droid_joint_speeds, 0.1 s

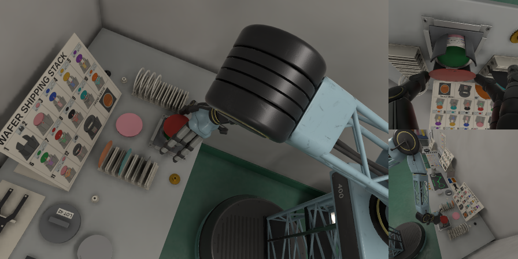R joints 4 63 -35 129 -40 -55 -55, 568 -306 105, 55 -10 -83, 17 98 -1, 96, tips 0 -63 176, 30 116 164, 0 57 178, -30 116 164. Torso joints 747. Camera 640 159 1008, -13 -45 -88, -98 -9 19

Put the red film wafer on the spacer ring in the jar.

[0.00, 0.06, 0.03, -0.02, 0.05, -0.01, -0.02, 0.47, 0.000, 0.000, 0.000, 0.000, 0.000, 0.000, 0.000, 0.000, 0.000, 0.000, 0.000, 0.000, 0.000]
